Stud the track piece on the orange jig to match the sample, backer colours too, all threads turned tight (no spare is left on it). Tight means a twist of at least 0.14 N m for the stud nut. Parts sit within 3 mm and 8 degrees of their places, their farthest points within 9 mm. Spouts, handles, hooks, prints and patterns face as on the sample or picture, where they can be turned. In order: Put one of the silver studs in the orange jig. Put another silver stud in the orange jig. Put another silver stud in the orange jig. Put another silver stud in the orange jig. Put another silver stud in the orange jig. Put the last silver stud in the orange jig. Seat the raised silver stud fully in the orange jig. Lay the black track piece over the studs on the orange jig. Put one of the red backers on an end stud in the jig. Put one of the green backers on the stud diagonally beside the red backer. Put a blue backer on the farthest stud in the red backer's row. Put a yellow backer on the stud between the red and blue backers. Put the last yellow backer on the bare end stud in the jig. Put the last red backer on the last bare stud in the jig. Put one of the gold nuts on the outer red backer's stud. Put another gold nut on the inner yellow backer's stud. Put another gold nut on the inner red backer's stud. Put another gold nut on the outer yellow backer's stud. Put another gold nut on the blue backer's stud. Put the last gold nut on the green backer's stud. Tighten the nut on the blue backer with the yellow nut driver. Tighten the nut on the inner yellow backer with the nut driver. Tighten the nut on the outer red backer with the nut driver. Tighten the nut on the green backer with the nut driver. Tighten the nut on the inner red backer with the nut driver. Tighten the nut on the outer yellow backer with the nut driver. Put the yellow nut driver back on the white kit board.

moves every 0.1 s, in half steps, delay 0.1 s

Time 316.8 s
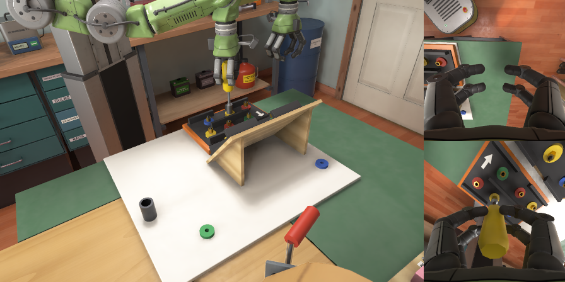C536 R502595454500600500466500406016t518483630i518515631m482515630r482485630e426543447 L552593489500600500586500551030t518523631i518477631m482478630r482523631e481542519

R497500500500610500500
R497500500500612500500
R497500500498612501500
R498500501498612501500
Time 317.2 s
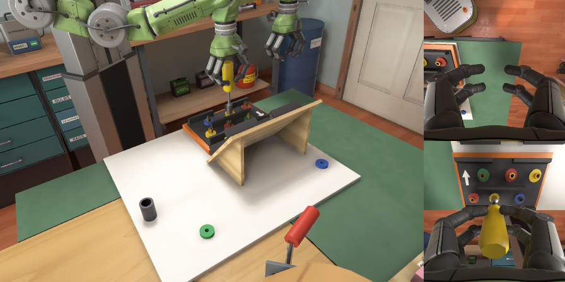C536 R502595454500600501410501456016t518483630i518515631m482515630r482485630e426546447 L552593489500600500586500551030t518523631i518477631m482478630r482523631e481542519

R498500501500612500500
R497500500500610500500
R497500500500610500500
R497500500500612500500
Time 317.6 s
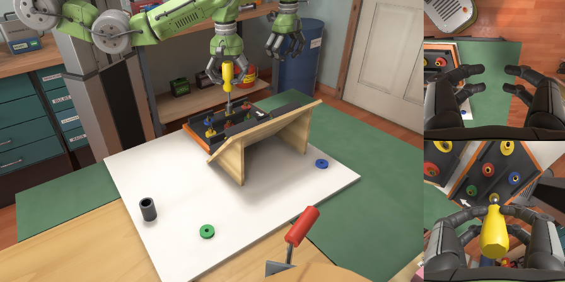C536 R502595454500600500406500534016t518483630i518515631m482515630r482485630e427550447 L552593489500600500586500551030t518523631i518477631m482478630r482523631e481542519

R497500500501612502500
R497500500501610502500
R497500500500610500500
R497500500500612500500e506508501
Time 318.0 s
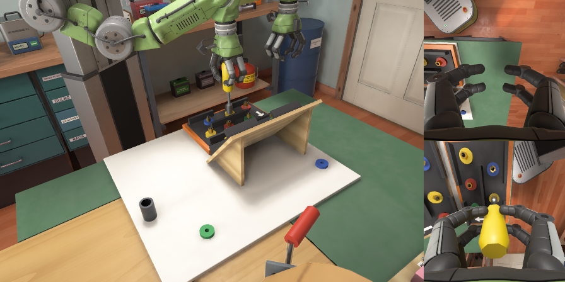C536 R502595454500600500459500591016t518483630i518515631m482515630r482485630e428554447 L552593489500600500586500551030t518523631i518477631m482478630r482523631e481542519

R497500500501612502500
R498500501501612502500e506500498
R498500501500610500500e503498500 Le502506499
R497500500500610500500e500496500
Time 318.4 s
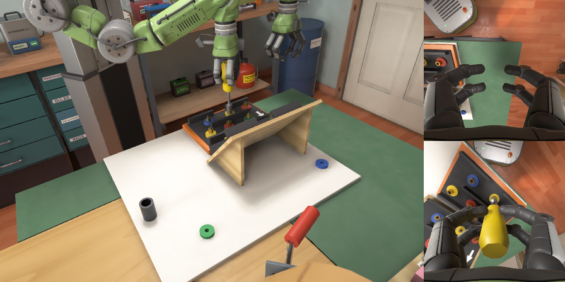C536 R502595454500600500538500592016t518483630i518515631m482515630r482485630e428556447 L552593489500600500586500551030t518523631i518477631m482478630r482523631e481541519

R497500500500612500500e500500500
R497500500500612500500e502500499
R497500500500612500500e502500499
R497500500500610500500e502500499
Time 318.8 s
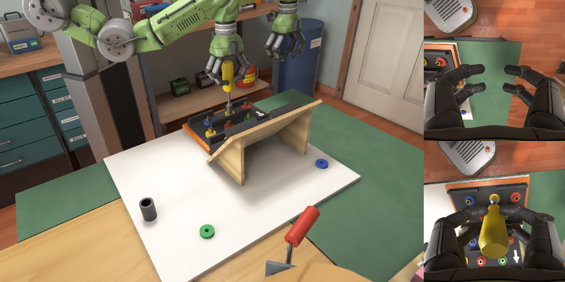C536 R502595454500600500593500536016t518483630i518515631m482515630r482485630e428555447 L552593489500600500586500551030t518523631i518477631m482478630r482523631e481542519

R497500500500610500500i500478484
R497500500500610500500
R497500500502600499500
R498500501500586500500
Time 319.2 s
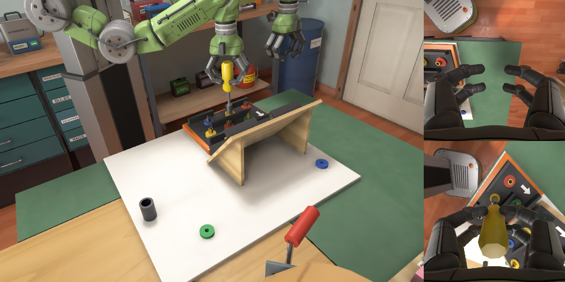C536 R502595454500600500591500458016t518483630i518515631m482515630r482485630e429557447 L552593489500600500586500551030t518523631i518477631m482478630r482523631e481542519

R498500501500566500500
R497500500500546500500
R497500500500524500500
hold
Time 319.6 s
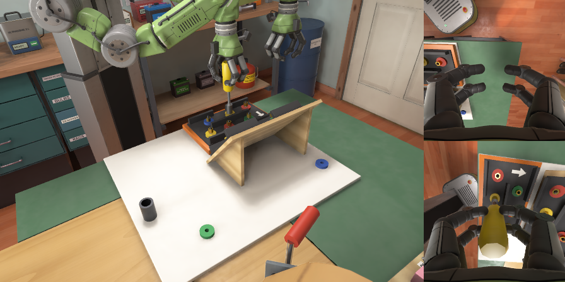C536 R502595454500600500560500420016t518483630i518515631m482515630r482485630e430559447 L552593489500600500586500551030t518523631i518477631m482478630r482523631e481542519

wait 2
R497498500t500506497i500488493m500489494r500512493
R497496500500498500500t500500499i500499500m500499500r500501500
R497496500500496500500t500499500i500501500m500501500r500499500
R498498501499492498500t500498500i500502500m500502500r500498500
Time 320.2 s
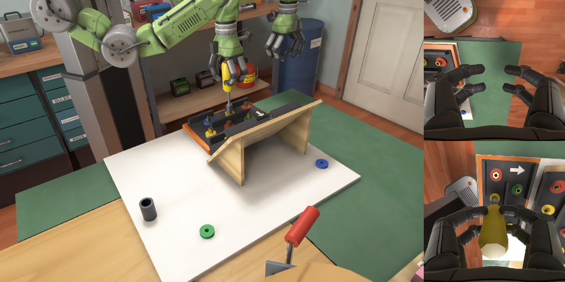C536 R502595454500600500557500418016t518483630i518515631m482515630r482484631e430559447 L552593489500600500586500551030t518523631i518477631m482478630r482523631e481542519

R498498501500484497500t500497500i500503500m500503500r500497500
R497498500502470499500t500497500i500503500m500503500r500497500
R496498498500446500500i500503500m500503500r500497500
R497500500500422500500i500503500m500503500r500497500
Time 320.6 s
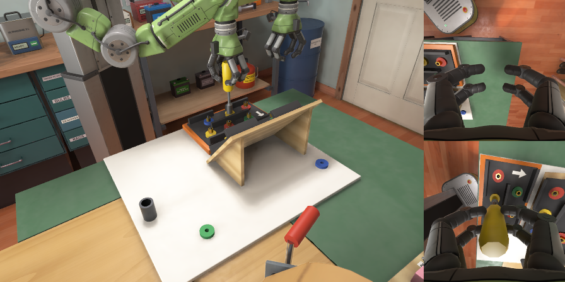C536 R502595454500600500567500426022t518480630i518518631m482518630r482482631e429559447 L552593489500600500586500551030t518523631i518477631m482478630r482523631e481542519

R498500501500404500500
R499498498500392500500
R497498500499388498500t500500501
R497498500499386498500
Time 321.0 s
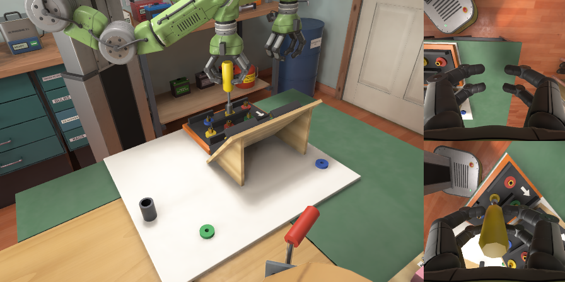C536 R502595454500600500598500482026t518479630i518521631m482520630r482479631e429556447 L552593489500600500586500551030t518523631i518477631m482478630r482523631e481542519

R497498500500386500500
R497498500500386500500
R497500500500386500500
R498500501500386500500
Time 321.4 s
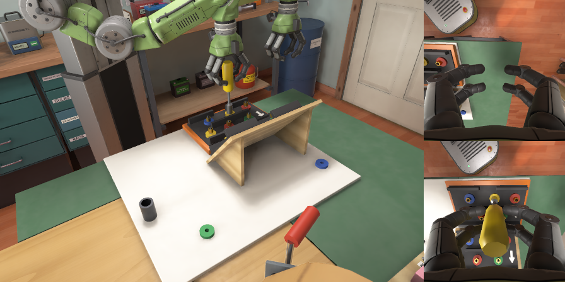C536 R502595454500600500580500561026t518479631i518521631m482521630r482479631e427553447 L552593489500600500586500551030t518523631i518477631m482478630r482523631e481542519

R497500500500388500500
R497498500500386500500
R497498500500386500500
R498498501500386500500
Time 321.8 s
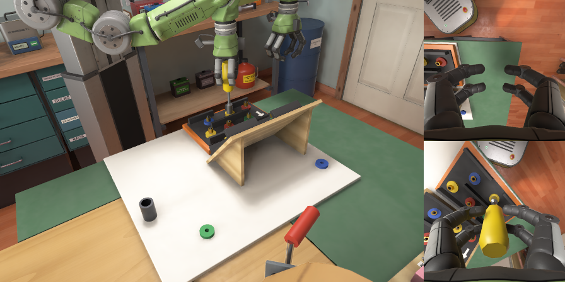C536 R502595454500600500509500600026t518479631i518521631m482521630r482479631e427549447 L552593489500600500586500551030t518523631i518477631m482478630r482523631e481542519

R497500500499386498500
R497500500499386498500
R497498500500386500500
R497498500500388500500
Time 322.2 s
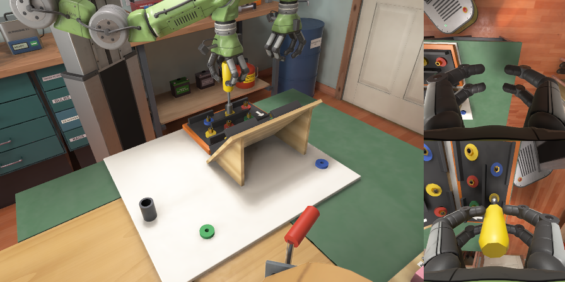C536 R502595454500600500432500574026t518479631i518521631m482521630r482479631e426546447 L552593489500600500586500551030t518523631i518477631m482478630r482523631e481542519

R497498500500388500500
R497500500500386500500e500494500
R497498500500392500500
R498498501502402499500e500506500 Le502498499
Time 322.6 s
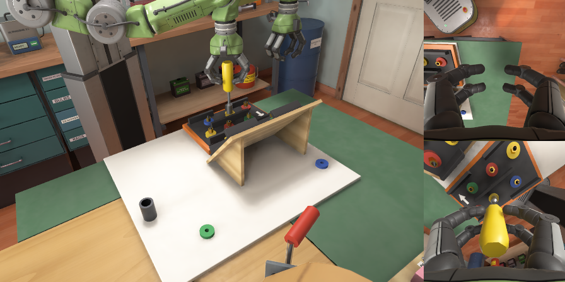C536 R502595454500600500400500501026t518479631i518521631m482521630r482479631e425543447 L552593489500600500586500551030t518523631i518477631m482478630r482523631e481542519

R498498501502422499500
R497500500500444500500
R497498500499470498500
hold
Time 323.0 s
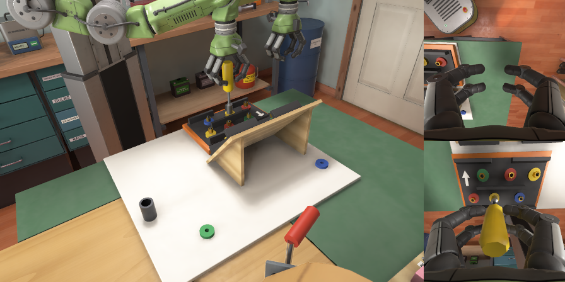C536 R502595454500600500416500445026t518479631i518521631m482521630r482479631e425543447 L552593489500600500586500551030t518523631i518477631m482478630r482523631e481542519

hold
hold
R497502500t500505500i500494500m500495501r500505500
hold
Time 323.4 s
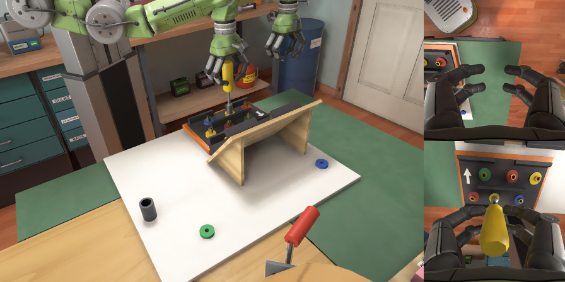C536 R502595454501600500419501442026t518479631i518521631m482521630r482479631e425543447 L552593489500600500586500551030t518523631i518477631m482478630r482523631e481542519

Rm500495500r500505500
R499500498500502500500t500503500i500494500m500494500r500505500
R497500500500510500500t500498499i500499499m500499499r500503499
R497498500500524500500t500504497i500491495m500491495r500509495
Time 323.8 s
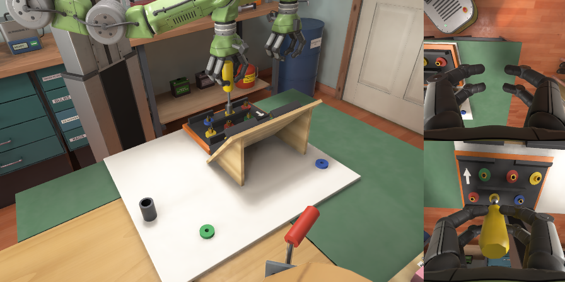C536 R502595454501600500418500443015t518484631i518515632m482516632r482484631e425543447 L552593489500600500586500551030t518523631i518477631m482478630r482523631e481542519

R497500500500546500500t500510493i500483489m500483489r500517489
R498498501500568500500t500514491i500477484m500478484r500523484
R498498501500590500500m500478485r500522485
R497498500500606500500
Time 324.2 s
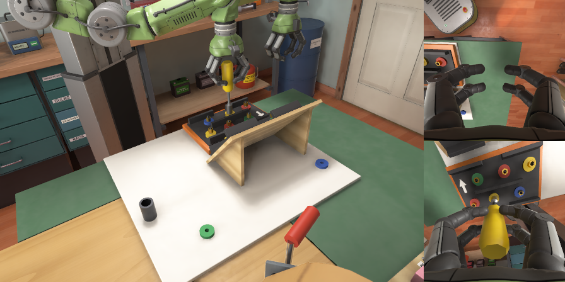C536 R502595454500600500402500478015t518484630i518515631m482515631r482484631e425545447 L552593489500600500586500551030t518523631i518477631m482478630r482523631e481542519

R497498500500612500500t501513492
R498498501500614500500
R498498501500614500500
R497498500502614499500
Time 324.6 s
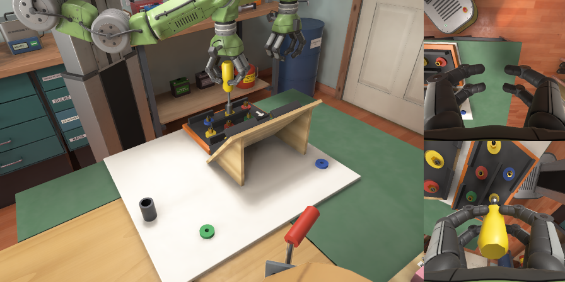C536 R502595454500600500417500556014t520485630i518515631m482514630r482484631e426549447 L552593489500600500586500551030t518523631i518477631m482478630r482523631e481542519

R497498500502614499500t499511493i500478485m500481487
R499498498500612500500i500479485m500482488r500521486
R497498500501592502500t498510494i500479486m500483489
R497498500500572500500i500480486r500520487
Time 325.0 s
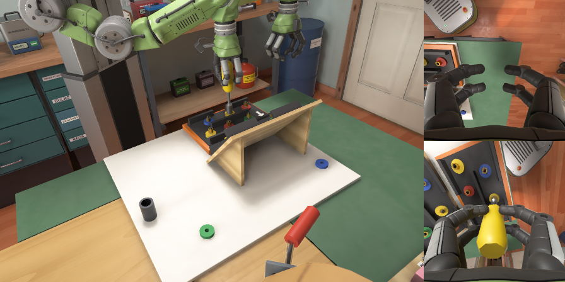C536 R502595454501600500483500599014t520485630i518515631m482513630r482484631e427553447 L552593489500600500586500551030t518523631i518477631m482478630r482523631e481542519

R497498500500562500500i500481487m500483489
R497498500500560500500t500511493i500481488m500483490r500519488
R497498500500560500500
R497498500500562500500i500482488e502498499
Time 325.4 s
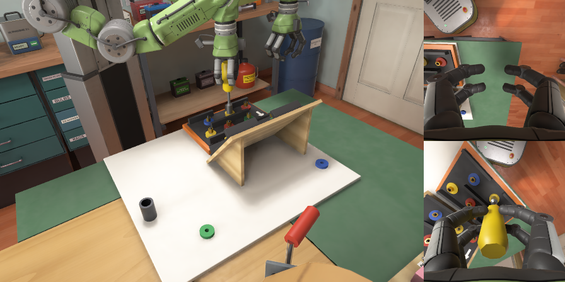C536 R502595454500600500528500596015t518484631i518515631m482514631r482484631e428556447 L552593489500600500586500551030t518523631i518477631m482478630r482523631e481542519

R497498500500562500500t500510493m500483490
R497498500500558500500m500484490r500518488
R497498500500544500500e503500497
R497498500502532499500 Le502504499
